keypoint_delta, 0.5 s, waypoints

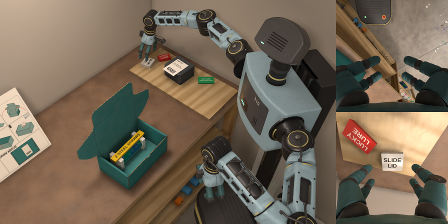R -88 1219 1528, -11 99 4, -39 -1 -92, 81, tips 19 -49 131, 19 49 131, -19 49 131, -19 -49 131. L 154 1056 607, 0 100 0, 25 0 -97, 41, tips 19 29 113, 19 -29 113, -19 -28 113, -19 28 112. Base. Camera 1311, 1 74 67, 100 -2 0

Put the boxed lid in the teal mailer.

R500563496502499506497500499t500500500i500500500m500500500r500500500 L500500500t500500500i500500500m500500500r500500500 B500500500
